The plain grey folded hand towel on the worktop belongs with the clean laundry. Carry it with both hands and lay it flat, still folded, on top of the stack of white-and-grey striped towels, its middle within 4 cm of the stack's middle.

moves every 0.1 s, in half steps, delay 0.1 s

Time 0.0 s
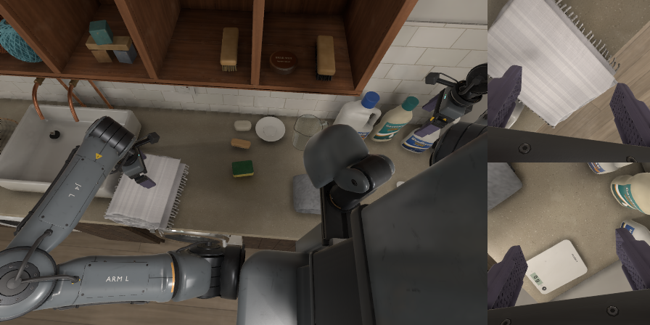C563 R644658371495599513546490588094e598588303 L421680336503600508543506410094e414602256

hold
R500502500 L506504501501498494500
R500506500500504502500 L519510504502498486500
R502508498498506504500 L529514507504496479500
R502510498499506506500 L535514508503494475500
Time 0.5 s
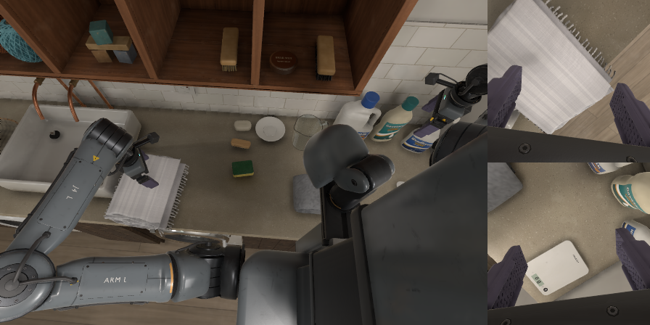C563 R644659371494599513549492587094e599588303 L425682337512599510546503411094e410606255

R500512498501506506500 L539518508503494472500
R500514498501508506500 L545520509505494469500
R502516496499508506500 L549520509504492467500
R502516496499508508500 L551520510504492465500
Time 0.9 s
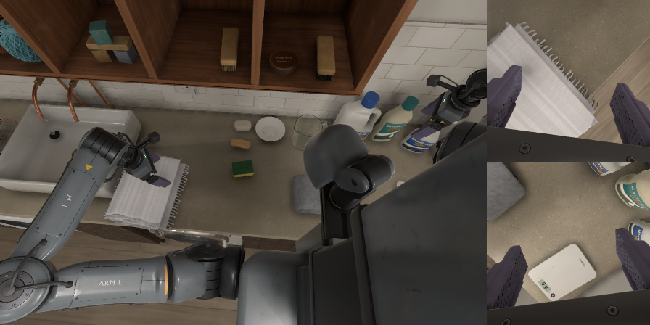C563 R645662370490599513554494584094e601588304 L435686339534593514550494414094e404618253

R502518496499510508500 L556520512502492466500
R502520496499510508500 L558520512502492466500
R502520498499510510500 L560520511500492466500
R502520496499512510500 L564520511500492468500
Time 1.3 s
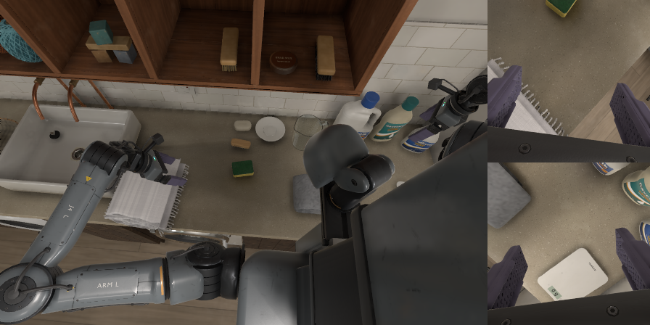C563 R645666370485598513560498580094e603588304 L446690341554582518552484416094e400627252

R502522496499514510500 L570520512500492468500
R502526496497514512500 L574518514498490466500
R502528496497516512500 L580518515494490466500
R504530496500518514500 L590520516492490469500
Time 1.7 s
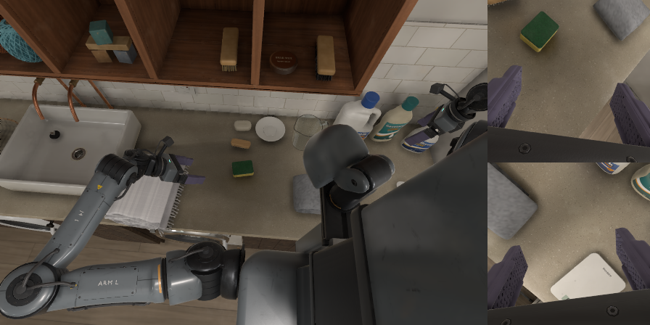C563 R645672369477596514569506572094e609590305 L465695345574564521551466421094e396638253

R503534494500518516500 L597520517493488471500
R503536494498520516500 L601520517491488475500
R504536496498520516500 L603518517488488479500
R504536496498520516500 L603516519486488485500
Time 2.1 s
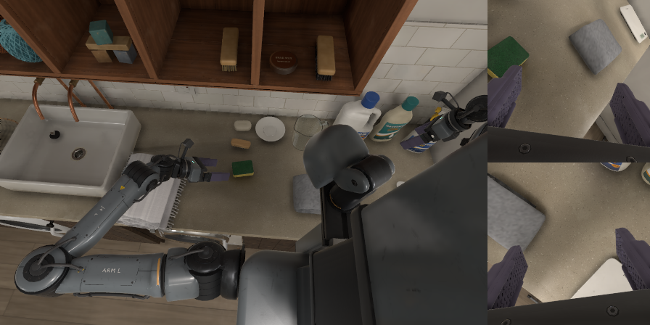C563 R646680367467593517578516561094e616591306 L487699348583550523550450429094e394647264

R503536494498522518500e538508498 L601516517485488490500
R503536494498522518500e540508495 L600516515483488494500
R503536494498520516500 L601514517484486498500
R504536496498520516500 L601512519484486502500
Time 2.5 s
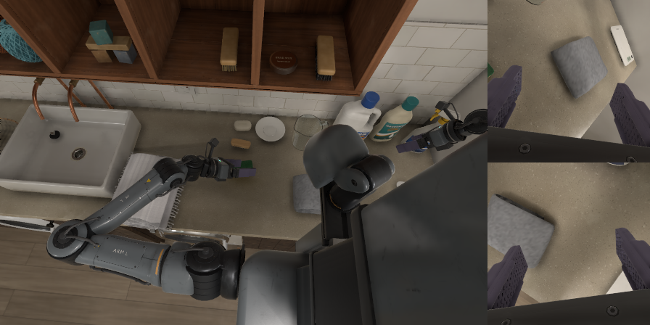C563 R647689366458588522584528547094e624594306 L510703352584549525553439441094e397662283

R504536496498522518500 L603514517484486504500
R505536493498522518500 L603514517485484506500e559556612
R505536493500522518500 L600514515483484508500
R504536496500520516500 L598512515485484510500
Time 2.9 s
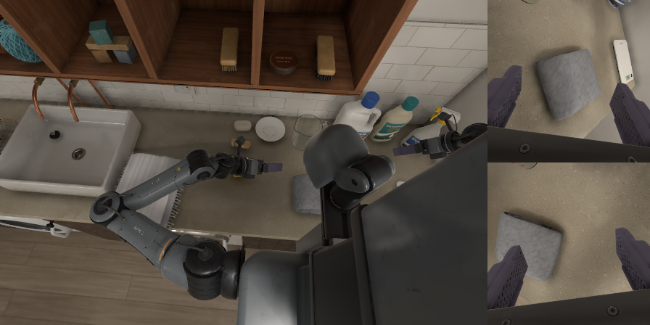C563 R648697365450582529586541532094e633597306 L533706356578556527562435456094e410675308

R506536495498520516500 L599514517485482508500
R506536495498522518500 L601514517487482508500
R506538495498522518500 L600516515487482508500
R506536495498520516500 L601518517489480505500e617504575
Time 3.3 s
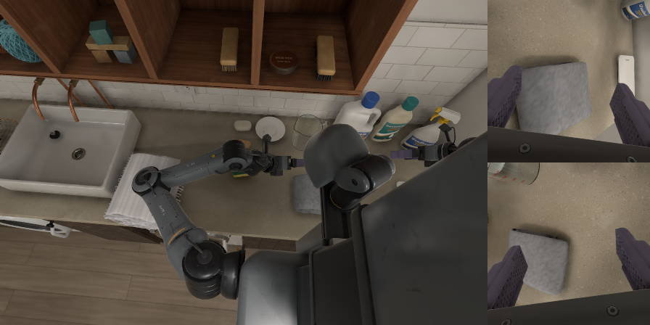C563 R649705364445575536583553517094e641603306 L556709360571563531571435472094e434681330

R506534495498520516500 L601520517490480503500e616502561
R506536495498522518500 L598522515492482501500
R506536495498522516500 L596522515494482499500
R506532495498520516500 L592524516495482494500
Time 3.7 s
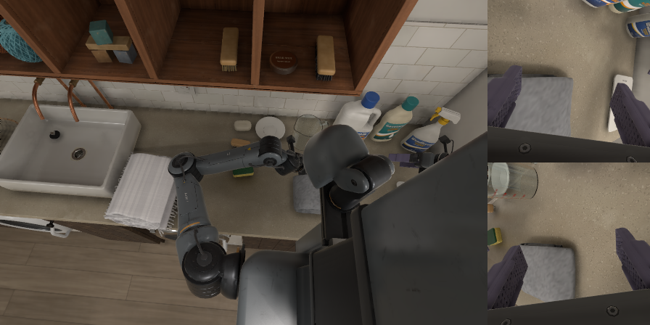C563 R650713363442569544577563503094e649609305 L578714363565566537574434488094e459682341

R504526496500516514500 L576522516497484492500
R504520496499512510500 L555516510497488494500
R502512498 L531510507500494496500
L510504503
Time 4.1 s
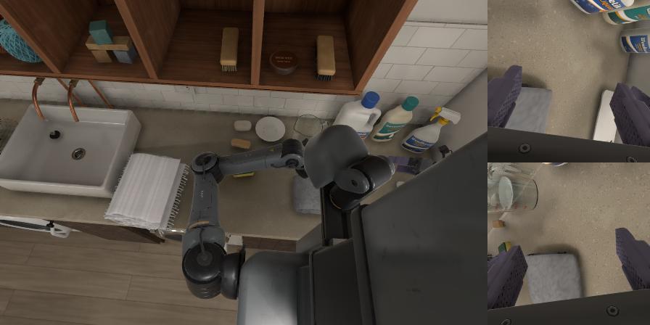C563 R651718362441564549572569496094e654613304 L591718366564564541572431495094e471686341

L500500502500498498500
hold
R500500500 L500500500
B498504500
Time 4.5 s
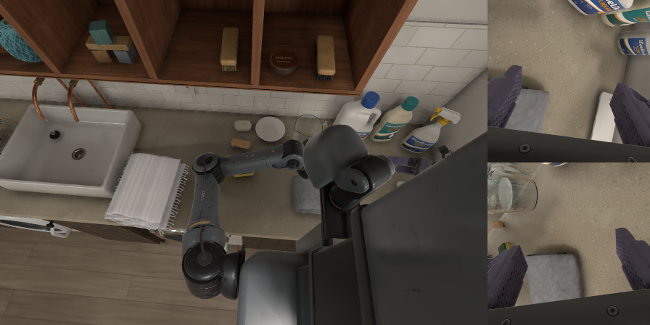C563 R651718362441564549572569496094e654613304 L591718366564564542572430496094e471686341

B491513500
B483526500
R493506495500502502500 B476537501
B471544501
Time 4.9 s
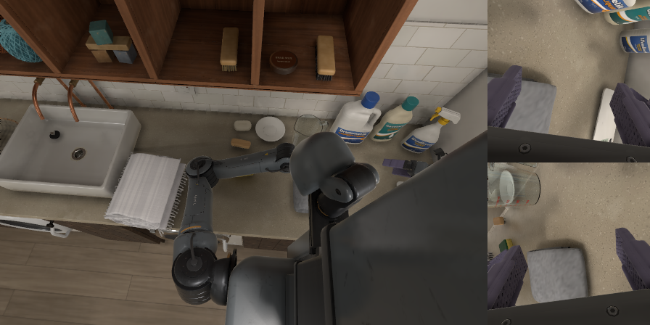C563 R640718357441564549572570496094e644614298 L581718360564564542572430496094e461686335

R496502500500500500500 B469547501
R500500500 B470545501
B474539501
B480530500
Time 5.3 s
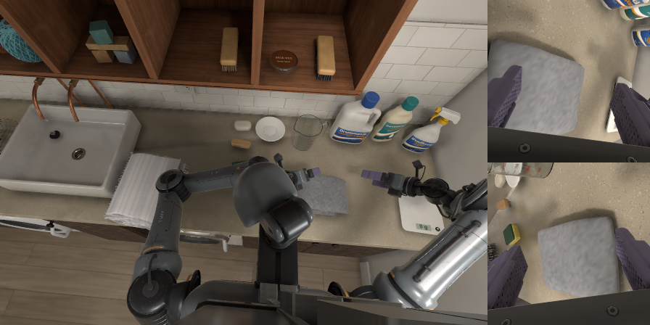C563 R620718346441564549572570496094e627614289 L561718350564564542572431496094e444686326

B488519500
hold
R504496504
hold
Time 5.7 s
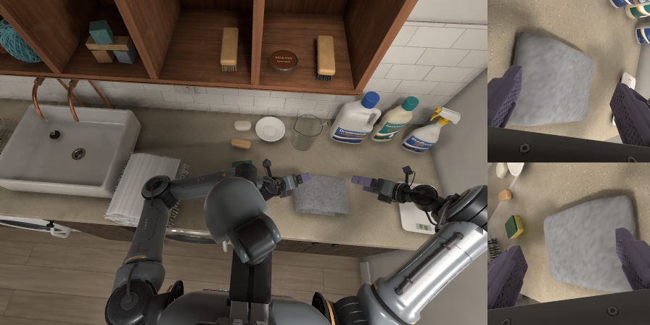C563 R613718343441564549572569496094e617613284 L554718346564564542572430496094e434686321

hold
hold
hold
hold
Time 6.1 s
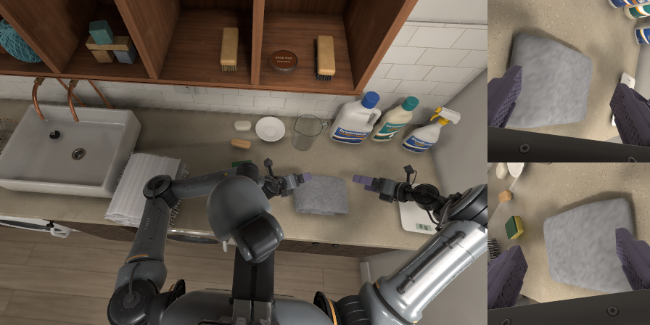C563 R614718343441564549572570496094e618613284 L554718346564564542572430496094e434686321

hold
R500504500500500500497 L500504500500500500497
R500518498 L500518502
R500538496 L498540502500500500497
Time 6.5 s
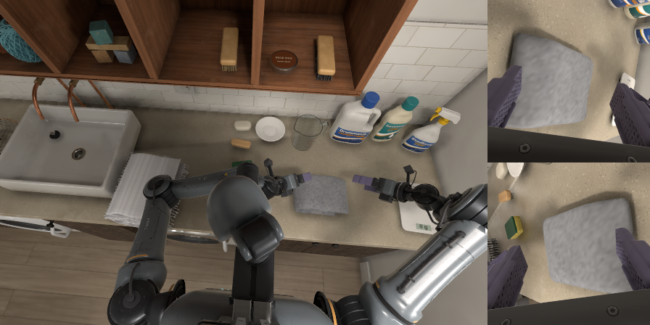C563 R614719343441564549572570496091e618615285 L554719346564564542572430496094e434687321

R499564494500502500497e502550534 L498564502500502500497
R500582496500504500500e502564538 L500582502500504500497
R498582496500504500497e507566529 L500582504500506500500
R498572496500504500500e498564532 L502572502500506500497
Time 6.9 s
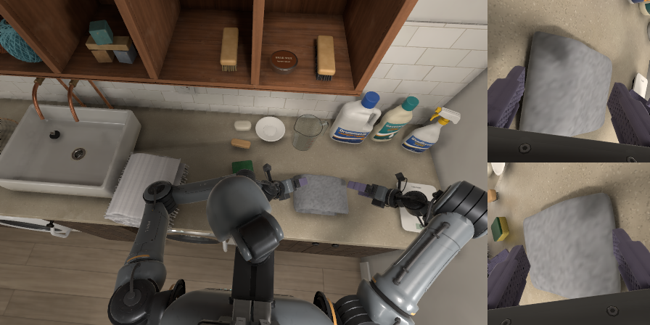C563 R613736342442564550572570494085e619628292 L554736347565564540572431495088e432694317

R494554499500504498497e486550534 L506554499
R486536502e481534528 L512536499500500500497
R482518502500500500500e482518520 L518518498
R482506502e483504514 L522508498
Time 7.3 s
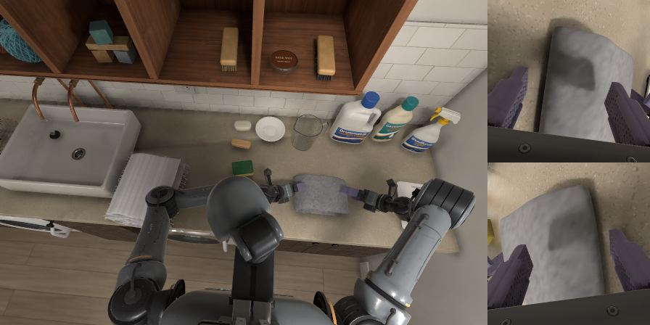C563 R611745342443564551572569493082e616636298 L557745347566564540572431494082e433698316

R478502502e485500512 L522502498
R478500502500500500497e485496510 L522500498500500500497
R480500502e485496510 L518500498500500500497
R484500502 L516500498
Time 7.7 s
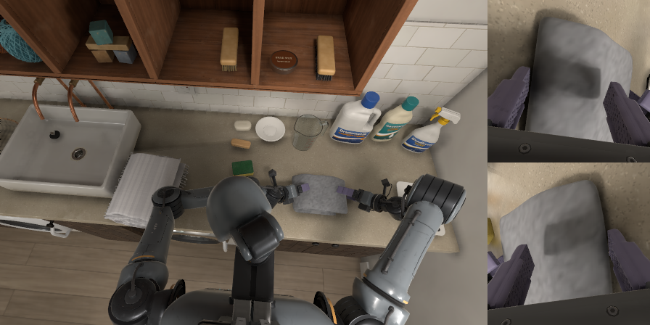C563 R606745342443565551572569493079e612635300 L561745346565565540572431494080e438698316

R486498502 L514498500
R486498502500500502497 L514496498500500498497
hold
hold
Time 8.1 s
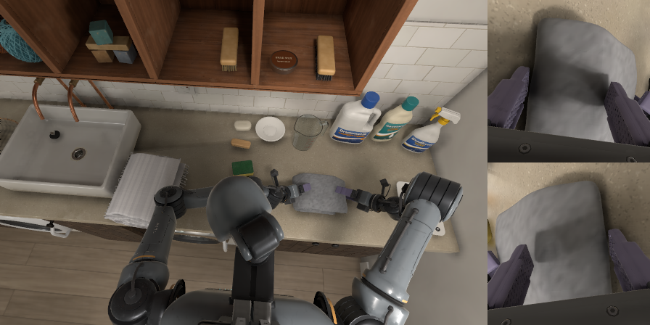C563 R606745342444566551573568492080e611635301 L562745347564565540573432494080e439698316

R484480504 L512480497
R484462504500498504507 L512460497
R484444504 L512442497
R482432504 L510428497
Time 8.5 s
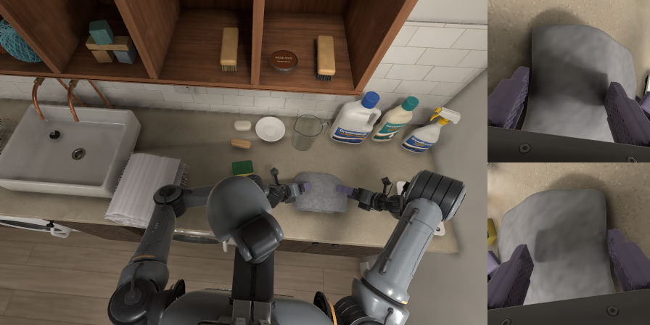C563 R606738342445566551573567492080e609628300 L561739347564565540573432494080e439695317

R478420502 L504414498
R472410503 L500404496500502496500
R464404504e479418460 L492400497
R458404503e476416452 L486400498
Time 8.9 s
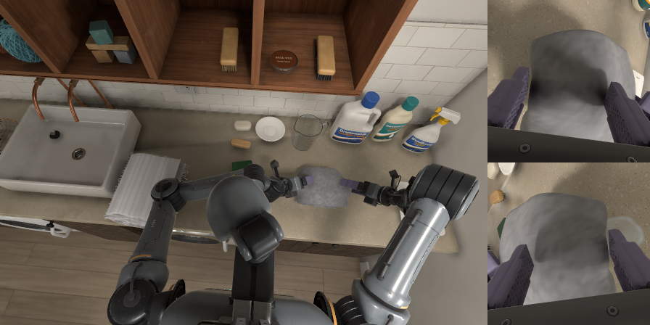C563 R602719342445566551574567492080e603612295 L558719347564566540573432494080e439688321

R450408502501498506500e459426462 L477404497
R442412503 L469408495
R434418503 L461418496
R432430504 L459430497e466462506
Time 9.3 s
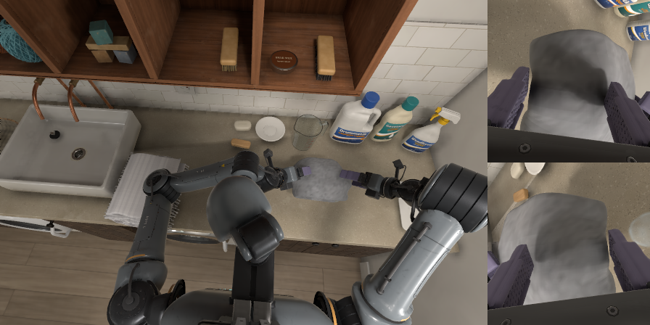C563 R593700342445566551574567492080e591596287 L549700347564566540573432494080e434678324

R440450503 L467446496e468470504
R452468501 L479464496
R470482501 L496480496
hold
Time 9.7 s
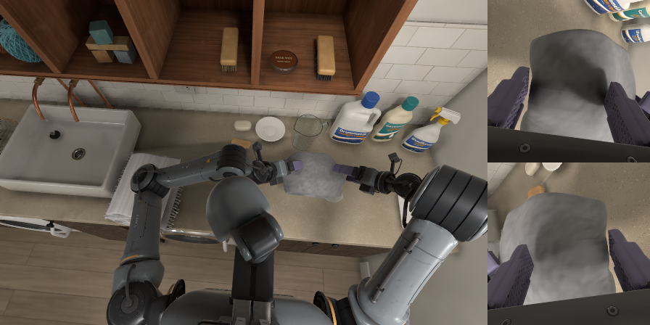C563 R586692342445566551573568492080e583590283 L542693347564566540573432494080e429673324

R486498502
hold
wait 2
B500502500
B500504500
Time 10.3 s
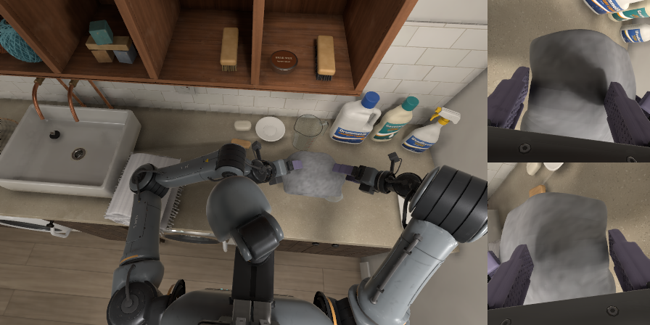C563 R586692342444566551573568492080e583590283 L542693347564566540573432494080e428673324

B499505500
B499506500
L513496494 B499508500
B499509500
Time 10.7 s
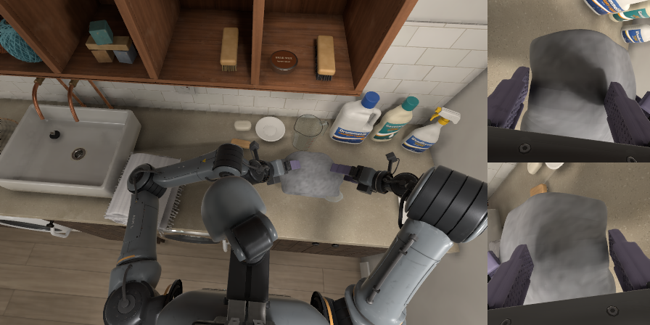C563 R583692342444566551573568492080e580590283 L539693347564566540573432494080e426673324

B498509500
B498509500
B498510500
B499510500
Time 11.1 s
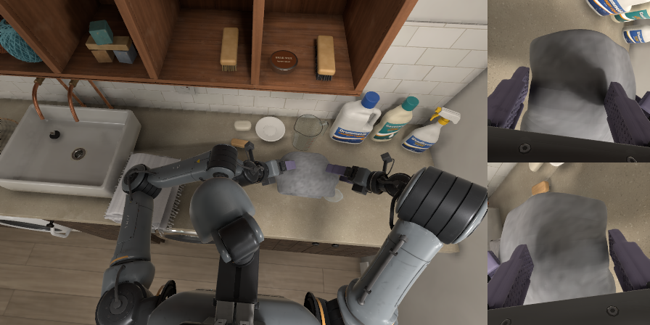C563 R579692342444566551573568492080e576590283 L535693346564566540573432494080e421673324

B499509500
B499509500
B499508500
B499507500
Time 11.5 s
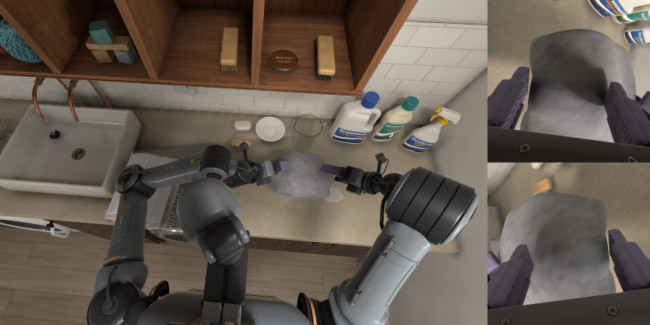C563 R575692341444566551573568492080e572590283 L531693346564566540573432494080e417673323

B499506500
B499505500
B499503500
hold
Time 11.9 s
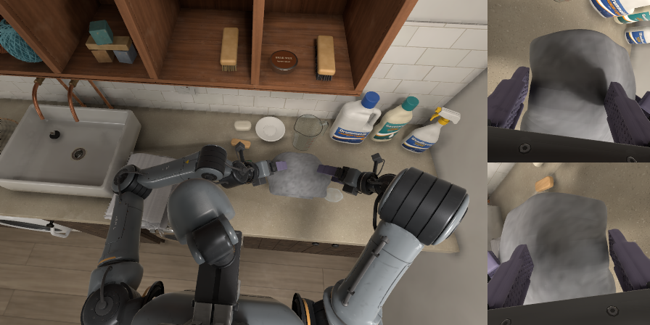C563 R572692341444566551573568492080e569590282 L528693346564566540573432494080e415673323

B500501500
B500502500
B500503500
B499504500
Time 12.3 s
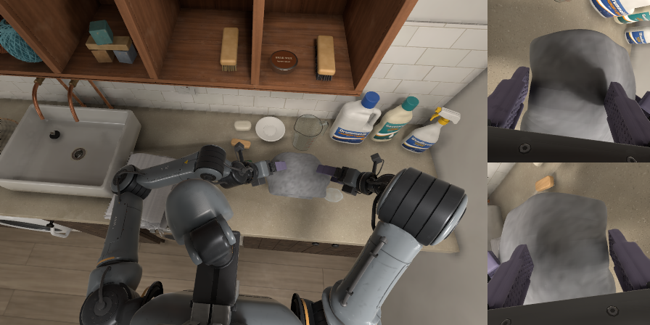C563 R572692341444566551573568493080e569590282 L528693346564566540573432494080e414673323

B499506500
B499507500
B499508500
B499509500
